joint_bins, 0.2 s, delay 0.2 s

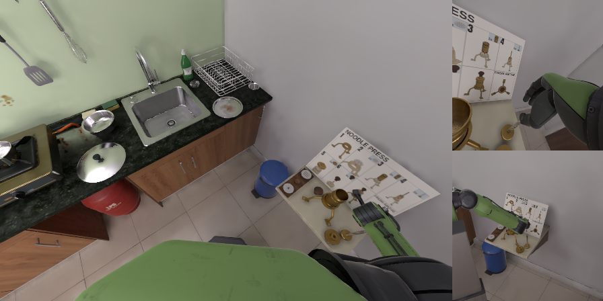R joints -25 48 95 -77 111, 278 -554 198, 4 -13 -99, -3 -99 13, 26, tips 16 28 123, 23 69 125, 6 69 124, -10 40 65. Torso joints 936. Base. Camera 119 5 918, 54 4 -84, 7 -100 0

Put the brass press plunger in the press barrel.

136 121 117 129 122 89 128 128 128 128 128 128 128 128 128 128 128 128 128 128 128 128
